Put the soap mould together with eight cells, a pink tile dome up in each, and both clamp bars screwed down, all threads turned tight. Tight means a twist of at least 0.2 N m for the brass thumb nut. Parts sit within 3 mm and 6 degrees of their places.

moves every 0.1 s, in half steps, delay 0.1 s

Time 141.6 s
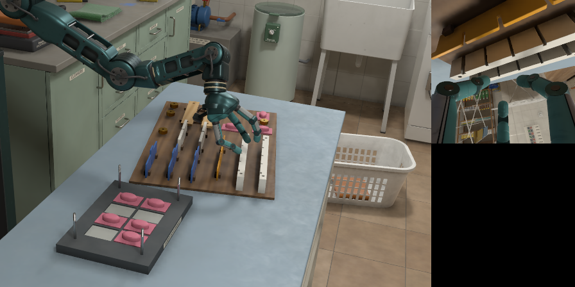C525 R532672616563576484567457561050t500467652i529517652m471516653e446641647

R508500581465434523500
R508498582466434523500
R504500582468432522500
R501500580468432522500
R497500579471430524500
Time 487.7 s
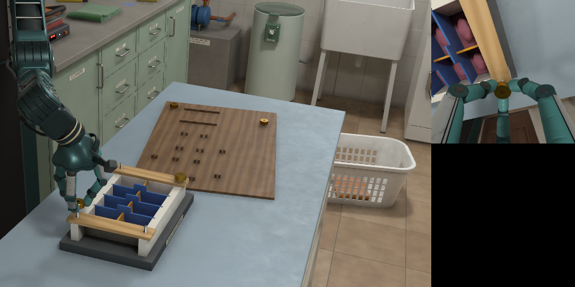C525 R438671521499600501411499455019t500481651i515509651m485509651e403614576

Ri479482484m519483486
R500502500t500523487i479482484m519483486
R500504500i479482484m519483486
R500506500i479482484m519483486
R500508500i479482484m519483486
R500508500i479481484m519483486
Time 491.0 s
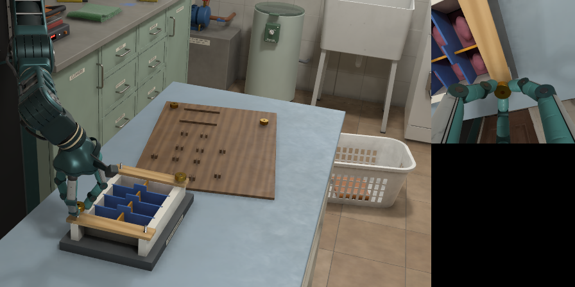C525 R438673521497600503411499454019t500482651i515509651m485509651e404609574

Ri480481485m518482487
Ri480481485m518482487
R500500500i481481485m518482487
R500492500i481481485m518482487
R500486500i481481485m517482487
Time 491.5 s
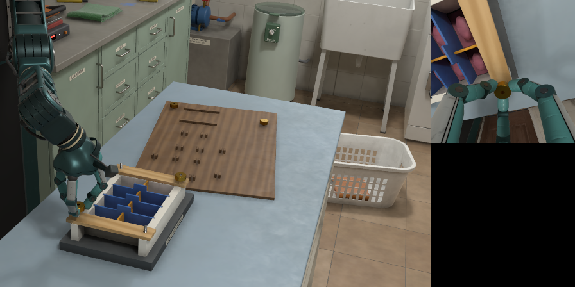C525 R438672521497600503411499454019t500482651i515509651m485509651e404609574

R500488500i481481485m517482487
Ri481481485m517482487
Rt500523487i481481485m517482487
Ri481481485m517482487
Ri481481485m517482487
Ri481481485m517482487
R500502500501500502500i481481485m517482487
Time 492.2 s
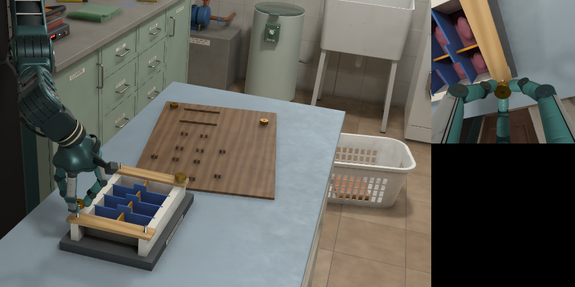C525 R438671521497600503411499454019t500482651i515509651m485509651e404610575

R499506498i481481485m517482487
R499508498i481480485m517482487
R500506497i481480485m517482487
R504502499i481480485m517482487
R506498501i481480485m517482487
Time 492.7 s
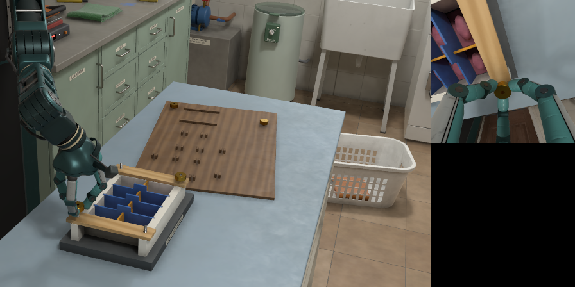C525 R438672521496600503411498454019t500482651i515509651m485509651e405606573

R504500505i481480485m517482487
R499498506t500522487i481480485m517482487
R495500504i481480485m517482487
R496504501i481480485m517482487
R499504498i481480485m518482487
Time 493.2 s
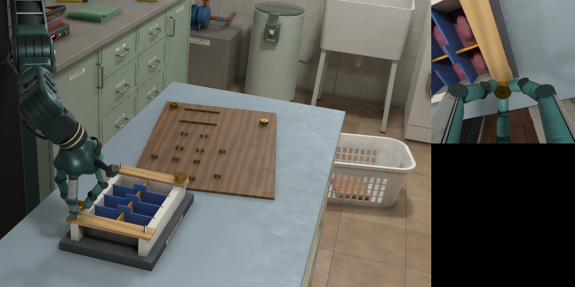C525 R438673522497600503411498454019t500482651i515509651m484509651e404609574

R500502497t500523487i480480484m518481486
Ri480480484m518481486
Ri480480484m518481486
Ri480480484m518481486
Ri481480484m518481486
R500492500i481480484m518481486
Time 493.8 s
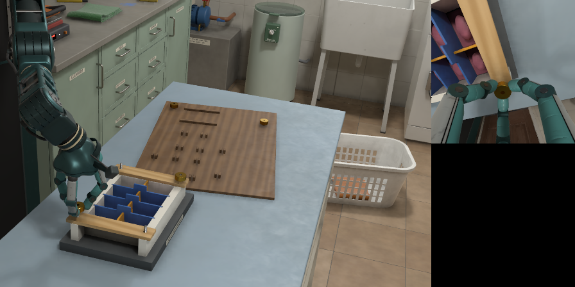C525 R438673521496600503411498454019t500482651i515509651m484509651e405608574

R500484500i481480484m518481486
Ri481480484m518481486
Ri481480484m518481486
Ri481480484m518481486
Ri481479484m518481486
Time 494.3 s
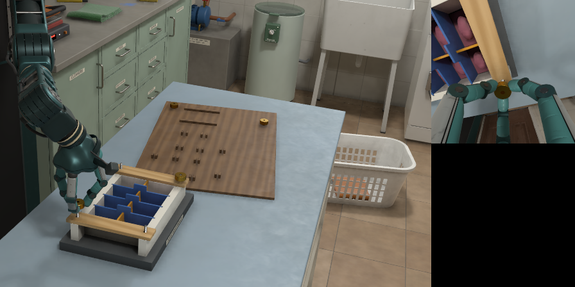C525 R438671521496600503411498454019t500482651i515509651m485509651e404608574

Ri480479484m518481486
R503500500i480479484m518481486
R503502500i481479485m518481486
R500506500i481479485m518481486
R500508500i481479485m518481486
R500508500501502502500i481479485m518481486
R500508500i481479485m518481486
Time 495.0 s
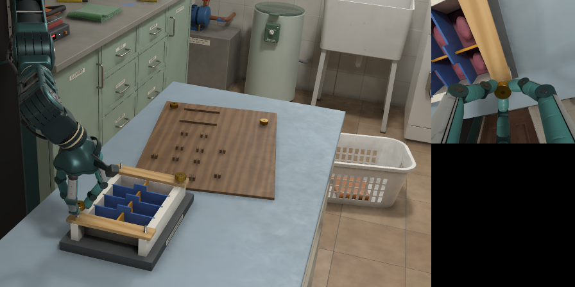C525 R439672521496600504411498454019t500482651i515509651m485509651e405607574

R500506500i481479485m518481486
R500506500i481479484m518481486
Ri481479484m518481486
Ri481479484m518481486
Ri481479484m518481486
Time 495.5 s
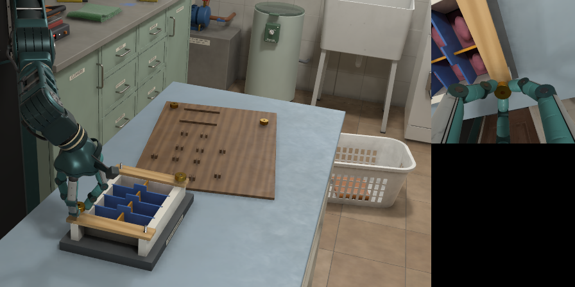C525 R439673521496600504411498455019t500482651i515509651m485509651e405605573

Ri481479484m518480486
R500506500499500498500i481479484m518480486
R500502500495500494500i481479484m518480486
R498500501493500493500i481479484m518480486
R500502503494500495500i481479485m518480486
Ri481479485m518480486
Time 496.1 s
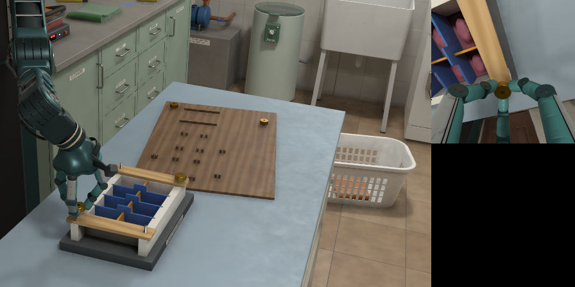C525 R439673521499600500411499455019t500482651i515509651m485509651e403615576

Ri481479485m518480486
R500504500i481479484m518480486
Ri481479484m517480486
Ri481479485m517480486
Ri481479485m517480486
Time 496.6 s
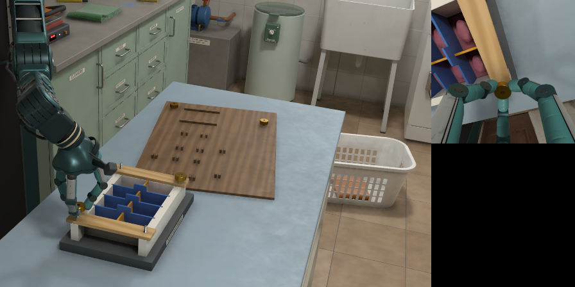C525 R439673521500600499411500455019t500482651i515509651m485509651e403615577

Ri481479484m517480486
Ri481479484m517480486
R498502501i481479484m517480486
Ri481479484m517480486
R499502498i481478484m517480486
R502502499i481478484m517480486
Ri481478485m517480486
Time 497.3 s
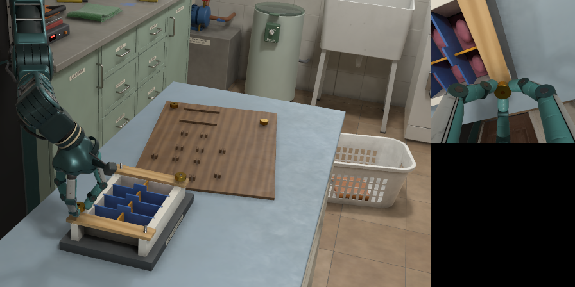C525 R439673521500600499411500455019t500482651i515509651m485509651e403615577

R503502500i481478485m517480486
Ri481478484m517480486
R502502503i481478484m517480486
R501502504i481478484m517480486
Ri481478485m517480487
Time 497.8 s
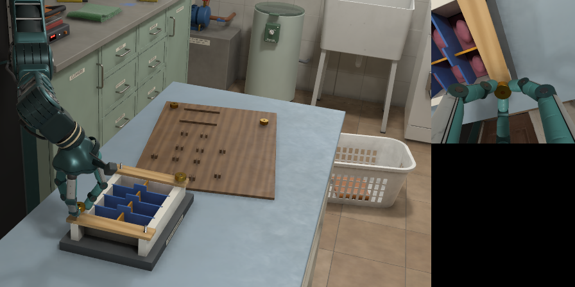C525 R439673521500600499411500455019t500482651i515509651m485509651e403616577

R498502501i481478485m517480487
R497502500i482478485m517480487
Ri482478484m517480486
R499502498i482478485m516480487
R499504498i482478485m516480487
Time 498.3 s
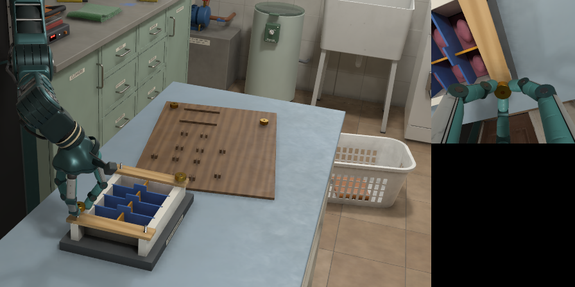C525 R439673522500600499411500455019t500482651i515509651m485509651e403616577

R500504500i482478485m516480487
Ri482478485m517480487
Ri482478485m516480487
Ri482478485m516480487
Ri482478485m516480487
R500504500500504500500i482478485m516480487
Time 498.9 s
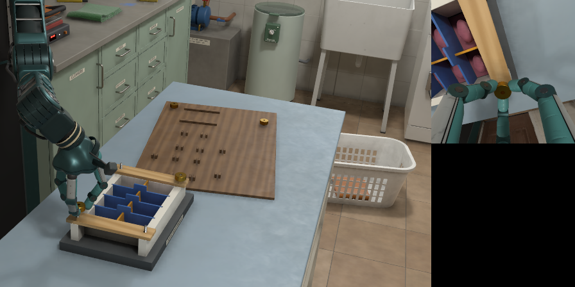C525 R439673521500600499411500455019t500482651i515509651m485509651e403615577

R500504500502520499500i482478485m516480487
R498502501502538499500i482478485m516480487
R498502501500548500500i482478485m516480487
R498502501500550500500i482478485m516480487
R498502501500550500500i482478485m516480487
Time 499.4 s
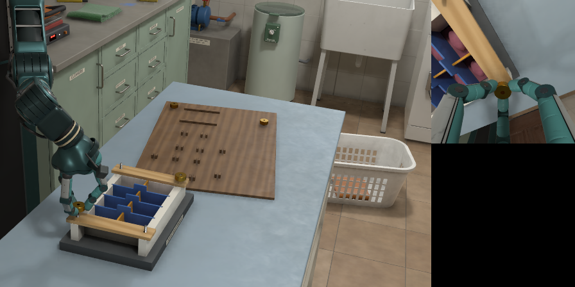C525 R438673522500600500401500484019t500482651i515509651m485509651e401624581

R498504501500550500500i482478485m516480487
R498504501500550500500i482478485m516480487
R498502501500546500500i482478485m516480487
R498500501500532500500i482478485m516480487
R500498500498518501500i482478485m516480487
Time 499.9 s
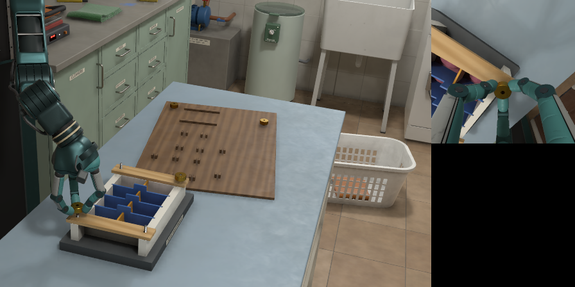C525 R438673522500600500403500523019t500482651i515509651m485509651e401632587

Ri482478485m516480487
Ri482478485m516480487
Ri483478485m516480487
Ri483478485m516480487
R500500500i483478485m516480487
R500502500i483478485m516480487
R503506500i483478485m516480487
R503508500i483478485m516479487
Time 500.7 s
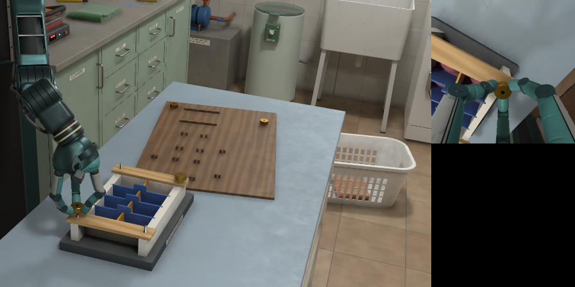C525 R438673522500600499403500526019t500482651i515509651m485509651e401633587

R503508500i483478485m516479487
R501506502i483478485m516479487
R501504502t500524486i483478485m516479487
Rt500523487i483478485m515479487
Ri482478485m516479487
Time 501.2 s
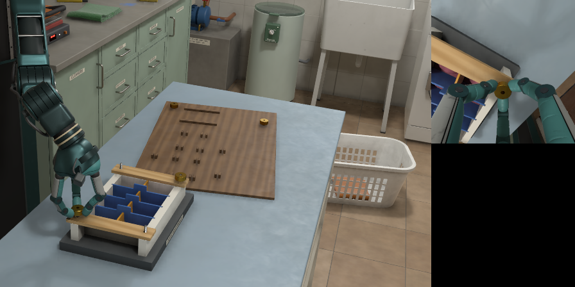C525 R438675522500600499403500526019t500482651i515509651m485509651e401633588

Rt500524486i482478485m516479487
Ri482478485m515479487
R502502499t500517491i486485490m512486491
Rt500505498i496495498m503495498
Rt500499500i501500500m499500500
Rt500498500
Rt500498500i501501500m499501500
Rt500498500i501501500m499501500
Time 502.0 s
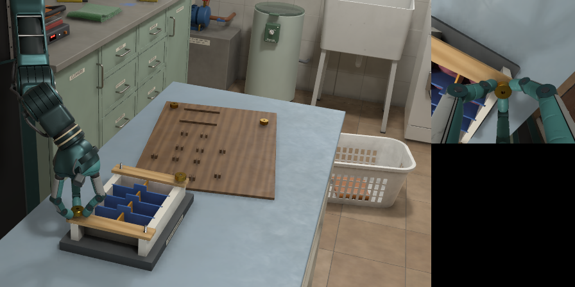C525 R438675522500600500403500526024t500480651i517510652m482510652e401633588

Rt500494500i506504500m494503500
Rt500492501i509505500m491505500
Rt500493501
Ri504502501m496502501
R497498502
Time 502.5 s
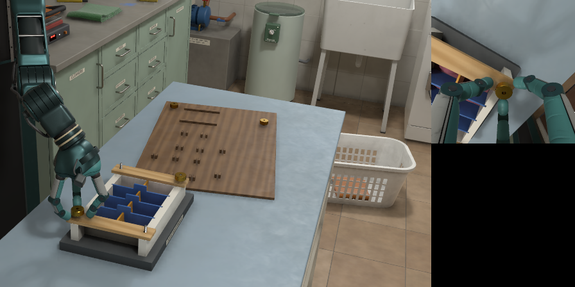C525 R438675522500600499403500526041t500472652i525514652m475514652e401633587

R490496503t500499500
R484494504
R485496503
R487498499502500499500
R482500488
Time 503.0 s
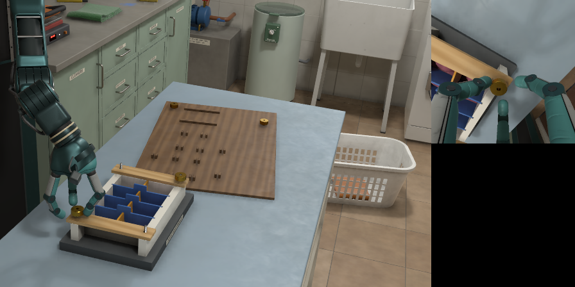C525 R436674523500600499403500526044t500470652i526515653m474515653e399634588

R467500482
R453500489
R446502507
R454502528t500508499
R474502546t500509498
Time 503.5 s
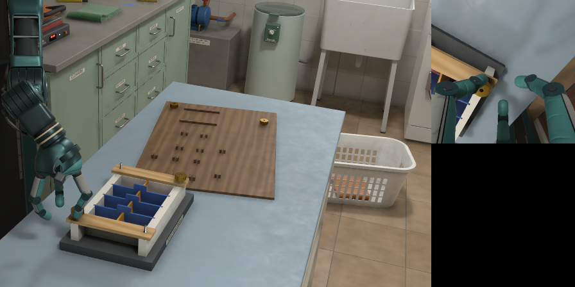C525 R428674520501600499403501526048t500464654i526515653m474515653e395634587

R506500545t500505499
R531500532t500500499
R546502509t500498501
R549502489t500497501
R538500470
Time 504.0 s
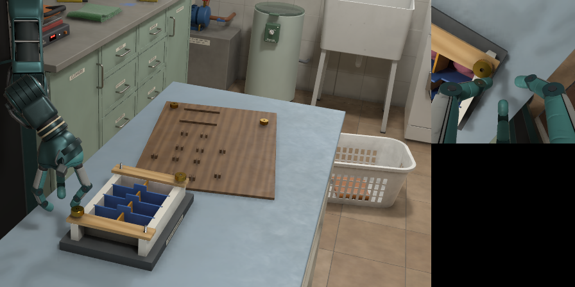C525 R430675529500600500403500526042t500473651i526515653m474515653e396640592

R523498456t500493502
R495498452t500494502
R469500461t500498500
R450502485
R447500509t500503499
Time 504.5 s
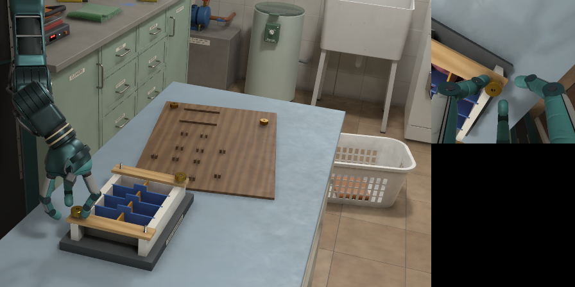C525 R432675520500600500403500526047t500465654i526515653m474515653e397633586

R459500532t500505499
R478500545t500507498
R507500544t500505499
R529500531t500502500
R544502510t500500501
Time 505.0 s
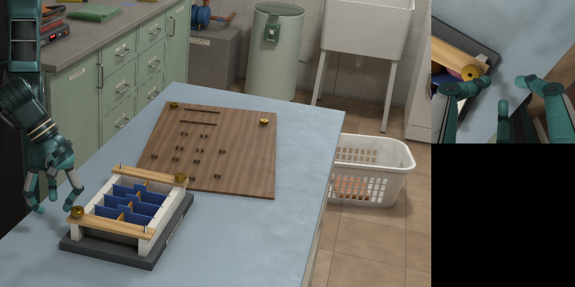C525 R426674527501600499403501526043t500470652i526515653m474515653e395640592

R547502491t500499500
R541500471
R524500455t500492502
R495498449t500493502
R469500461t500497501
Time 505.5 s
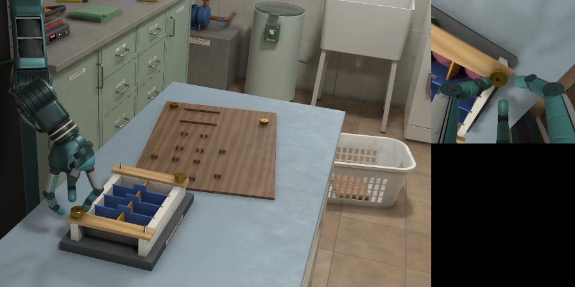C525 R435675524500600500403500525045t500468653i526515653m474515653e399634587

R451500486
R445498510t500503499
R458500530
R480500544t500508498
R507502544t500505499
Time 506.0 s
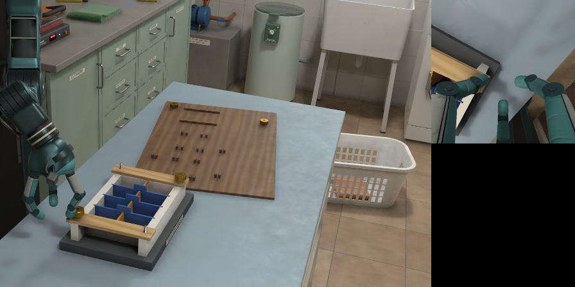C525 R425675523501600500404501526045t500468653i526515653m474515653e393638590

R529502531t500502500
R546502509
R550500491t500499500
R541498471
R523498456t500492502
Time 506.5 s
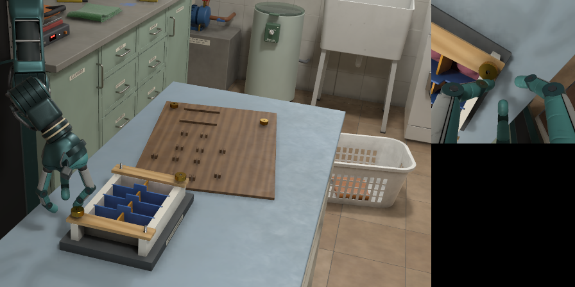C525 R432675528500600501403500526040t500476651i526515653m474515653e397639592

R495498449t500493502
R469502461
R451500486
R447498511
R459500532t500505499
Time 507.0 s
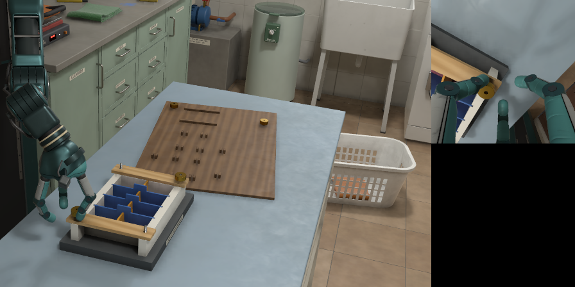C525 R429675520500600500403500526049t500463654i526515653m474515653e395635587

R480500544t500507498
R507502544t500505499
R529500531
R544502510t500501500
R550500491t500499500
